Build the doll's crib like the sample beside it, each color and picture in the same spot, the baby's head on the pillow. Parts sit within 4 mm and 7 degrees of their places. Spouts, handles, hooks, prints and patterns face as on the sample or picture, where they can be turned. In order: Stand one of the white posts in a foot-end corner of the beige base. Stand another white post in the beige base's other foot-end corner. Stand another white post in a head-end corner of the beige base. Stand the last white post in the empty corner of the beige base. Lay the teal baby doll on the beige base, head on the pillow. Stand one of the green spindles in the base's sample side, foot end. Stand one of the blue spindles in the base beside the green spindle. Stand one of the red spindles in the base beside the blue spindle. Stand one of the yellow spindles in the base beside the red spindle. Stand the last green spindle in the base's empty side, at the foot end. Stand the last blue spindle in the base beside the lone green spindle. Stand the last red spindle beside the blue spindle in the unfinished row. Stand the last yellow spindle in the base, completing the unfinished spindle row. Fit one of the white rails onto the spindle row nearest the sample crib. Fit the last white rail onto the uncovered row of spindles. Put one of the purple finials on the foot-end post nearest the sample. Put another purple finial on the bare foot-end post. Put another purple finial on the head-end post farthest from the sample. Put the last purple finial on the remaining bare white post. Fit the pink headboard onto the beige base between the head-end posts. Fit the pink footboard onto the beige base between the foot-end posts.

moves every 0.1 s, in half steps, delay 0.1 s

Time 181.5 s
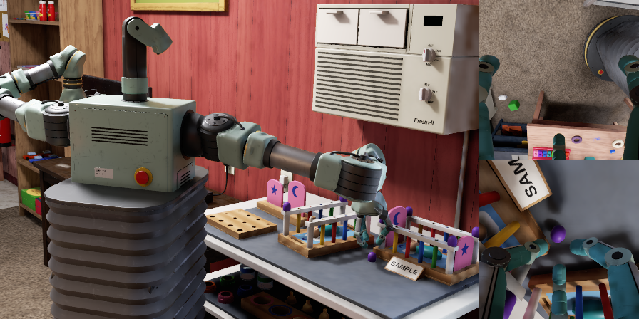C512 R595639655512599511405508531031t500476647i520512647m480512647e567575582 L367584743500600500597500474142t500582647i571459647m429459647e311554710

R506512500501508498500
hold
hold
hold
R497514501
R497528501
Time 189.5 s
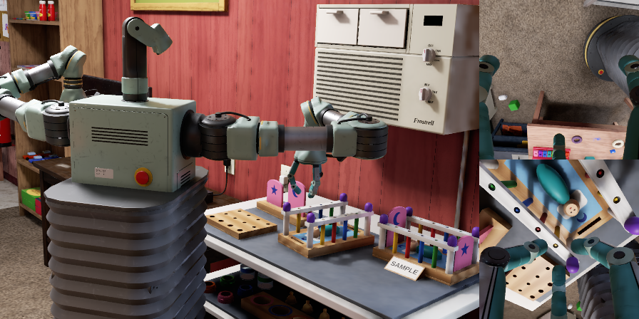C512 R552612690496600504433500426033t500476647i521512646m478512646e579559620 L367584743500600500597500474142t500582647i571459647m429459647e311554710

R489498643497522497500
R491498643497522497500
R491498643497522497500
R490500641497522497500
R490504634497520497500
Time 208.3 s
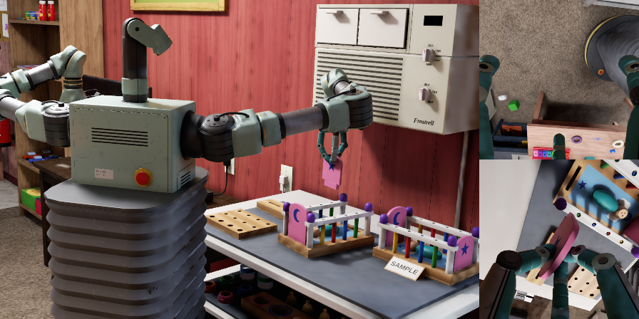C512 R576594716502600502415503447003t500488646i506506645m494506645e575545646 L367584743500600500597500474142t500582647i571459647m429459647e311554710

R566516423
R552542441501502498500
R534560460
R518568477t500523486i484480484m515482486
R506552490
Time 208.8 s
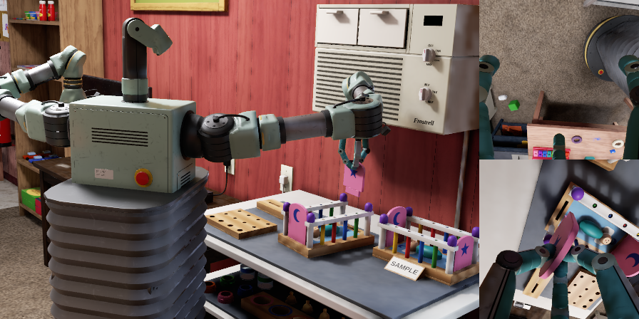C512 R589595702502600502415503448003t500488647i506506645m493506645e578549632 L367584743500600500597500474142t500582647i571459647m429459647e311554710

hold
hold
R498504499i485479485m514482487
hold
hold
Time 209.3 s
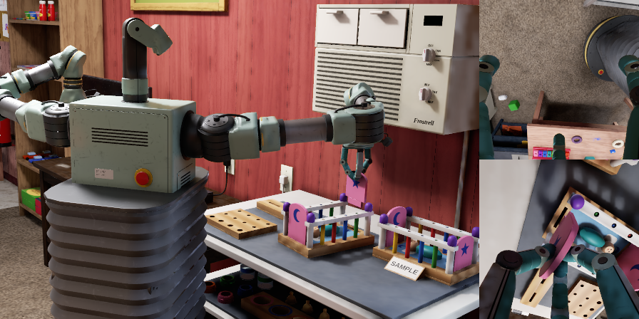C512 R591603700503600502415504448003t500488647i506505645m493505645e578552631 L367584743500600500597500474142t500582647i571459647m429459647e311554710

R498504499498500499500
R498510499496498498500
R496528498i486479485m513482487
R496548498
R498570499
R498580499
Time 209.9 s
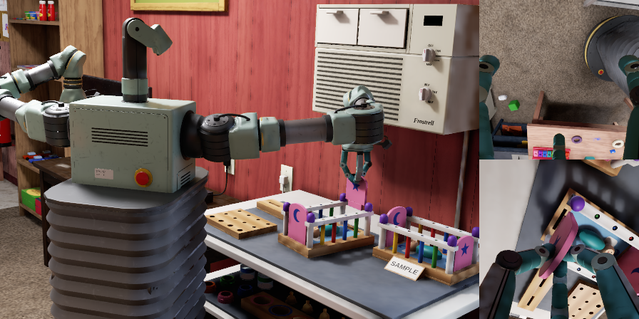C512 R591607700504600501415503447003t500487647i506505645m493505645e578553631 L367584743500600500597500474142t500582647i571459647m429459647e311554710

R497576501t500524485i487479486m512482488
R497564501
R496542500
hold
hold
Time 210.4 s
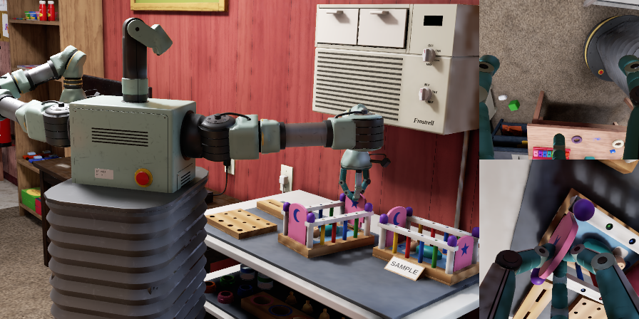C512 R591620700503600500415503447004t500487647i506505645m493505645e579557631 L367584743500600500597500474142t500582647i571459647m429459647e311554710

R498502499i488479486m511481488
hold
hold
R498502499
R498506499
R499508497
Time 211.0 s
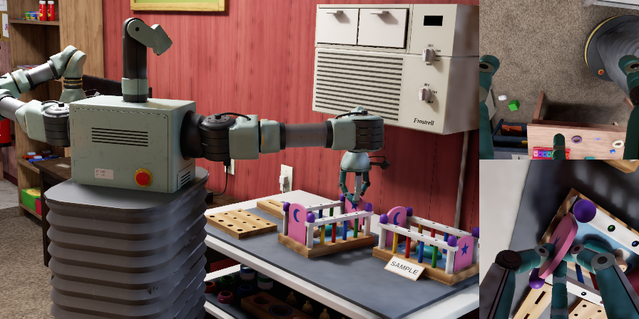C512 R591621700504600501415503447004t500487647i506505645m493505645e579558631 L367584743500600500597500474142t500582647i571459647m429459647e311554710

R499512497
R498514499
R498516499
R498516499
R498516499
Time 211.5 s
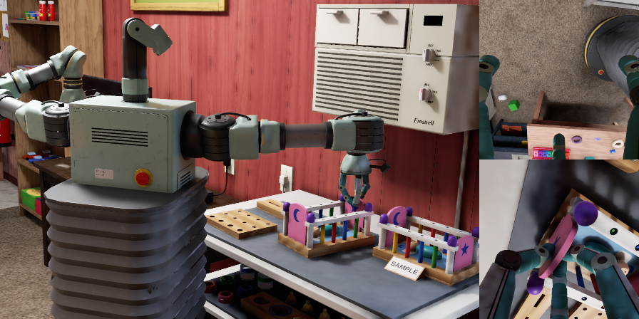C512 R591623700504600500415503447004t500487647i506505645m493505645e579558631 L367584743500600500597500474142t500582647i571459647m429459647e311554710

R498520499
R499522497
R499524497
R499502502500500500500t500525484i488480487
R500498500
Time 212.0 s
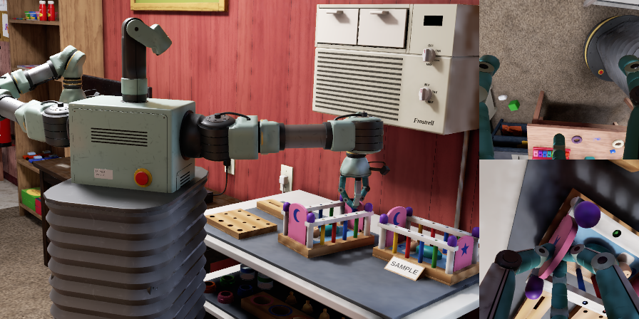C512 R591625700504600501415504447004t500487647i506505645m493505645e579559631 L366584743500600500597500474142t500582647i571459647m429459647e311554710

hold
hold
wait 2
R496498498
R496506498t500528482i485478484m514480485
R496512498t500529481i484477483m515479485
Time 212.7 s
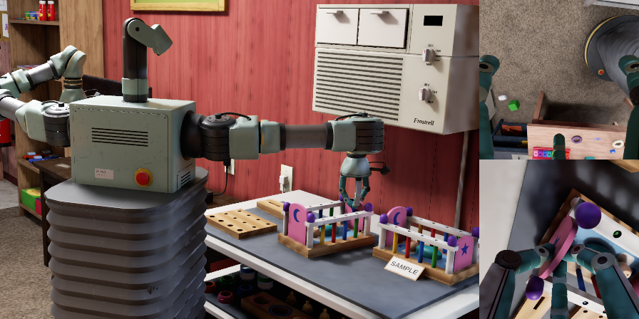C512 R591625700503600501415503447004t500487647i506505645m493505645e579559631 L367584743500600500597500474142t500582647i571459647m429459647e311554710

R498518499
R499524497i485477483
hold
hold
R501516498
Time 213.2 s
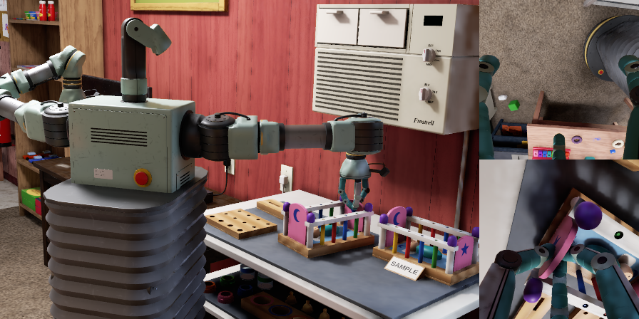C512 R590626700504600501415504447003t500487647i506505645m493505645e579560631 L366584743500600500597500474142t500582647i571459647m429459647e311554710

hold
Rt500529480m513479485
hold
Ri486477484
R499514497
R499518497t500528481i487478485m512480486
hold
R501520498
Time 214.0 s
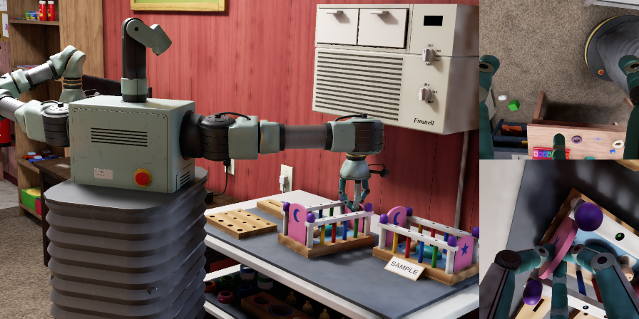C512 R591627700504600501415504447003t500487646i506505645m493505645e579560631 L366584743500600500597500474142t500582647i571459647m429459647e311554710

Rt500528482i488478486m512480487
hold
R501510498
R501504498
hold
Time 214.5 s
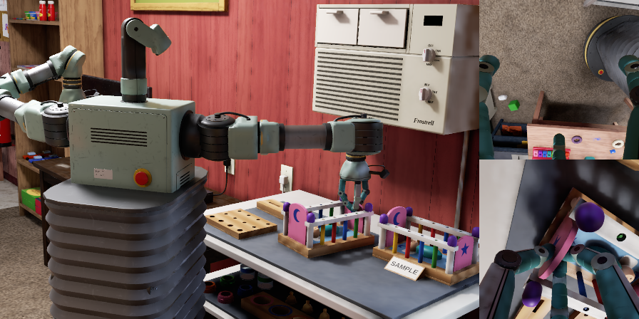C512 R590628700504600502415504447003t500487646i506505645m493505645e579560631 L366584743500600500597500474142t500582647i571459647m429459647e311554710

hold
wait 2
R498500499t500515493i492491494m507492495
R498498499t500501500i499500500m501500500
Rt500498500i501501500m499501500
R498498499t500497500i503501500m498501500
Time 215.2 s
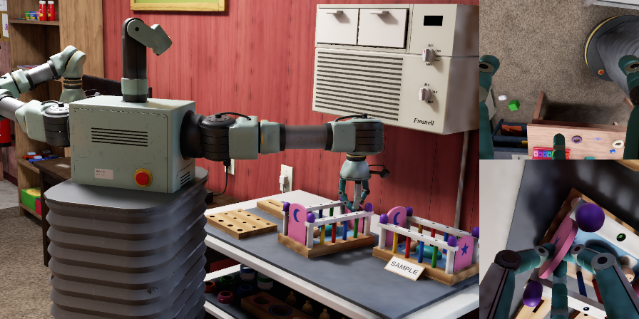C512 R591627700504600501415504447005t500486647i506506646m493506646e579560631 L367584743500600500597500474142t500582647i571459647m429459647e311554710

Rt500497499i504501499m497501499
R497494501t500493499i510504500m491504500
R497474501t500485500i519509501m484508501
R497450501499502502500t500488500i516508501m485507501
R497418501
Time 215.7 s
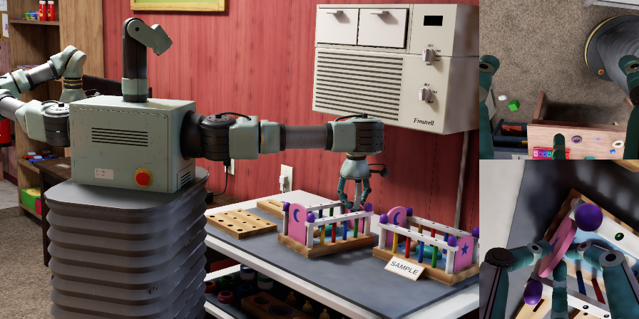C512 R591626700504600501415504447024t500477646i516510646m484510646e579560631 L367584743500600500597500474142t500582647i571459647m429459647e311554710

R500394500498500504500t500498500i504502500
R497380501498500504500m498501500
R497378501498500504500
R497392501498500504500
R498414499
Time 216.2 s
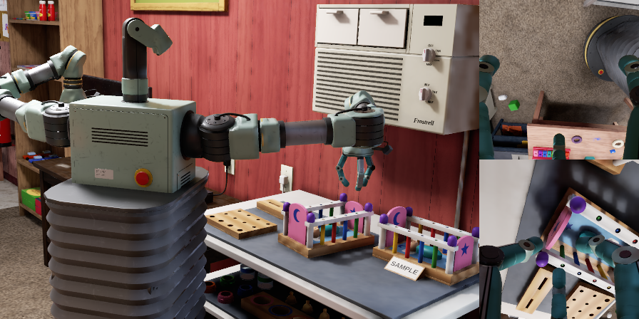C512 R591607700502600500415502448044t500470647i526516646m474515646e578554631 L367584743500600500597500474142t500582647i571459647m429459647e311554710

R498444499
hold
hold
hold
hold
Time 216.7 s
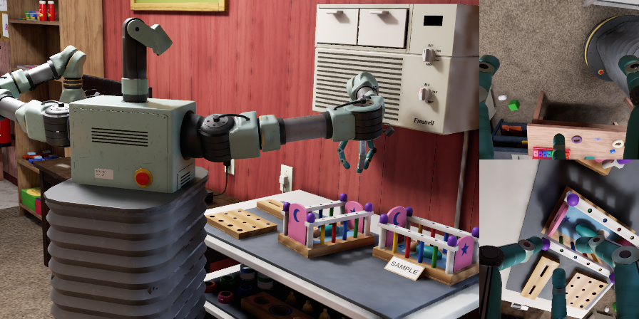C512 R591595700500600500415500448044t500470647i526516646m474515646e578550633 L367584743500600500597500474142t500582647i571459647m429459647e311554710

hold
hold
hold
hold
hold
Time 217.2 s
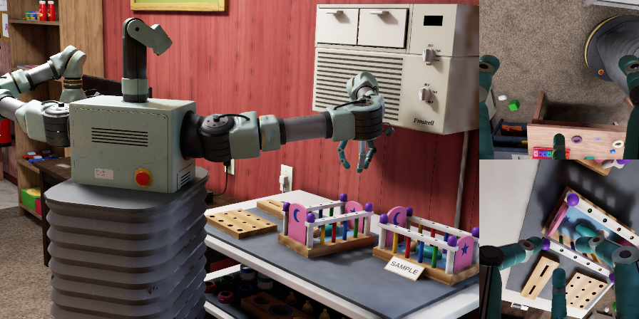C512 R591595700500600500415500448044t500470647i526516646m474515646e578550633 L367584743500600500597500474142t500582647i571459647m429459647e311554710

hold
hold
hold
hold
hold
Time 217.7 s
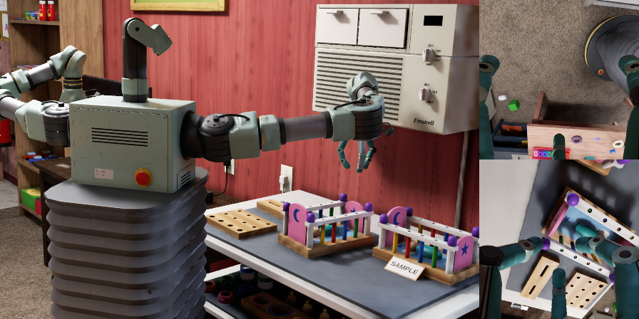C512 R591595700500600500415500448044t500470647i526516646m474515646e578550633 L367584743500600500597500474142t500582647i571459647m429459647e311554710

done
